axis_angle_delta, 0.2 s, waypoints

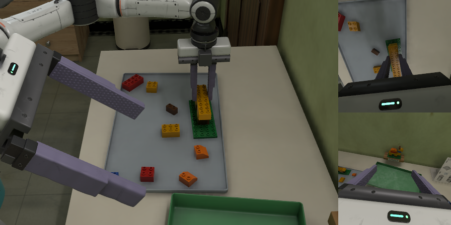R 458 -74 439, 78 14 -61, 17 -98 0, 128. L 513 501 77, 0 0 -100, 99 16 0, 30. Base. Camera 551 -408 774, -11 76 -64, 99 12 -3

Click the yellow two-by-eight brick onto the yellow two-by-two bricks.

right position: 0.0 0.0 0.0
left position: 0.0 0.0 -0.1; rotation: 0.00 0.00 1.00 0.5; gripper: 2.1
base: 0.0 0.0 0.0
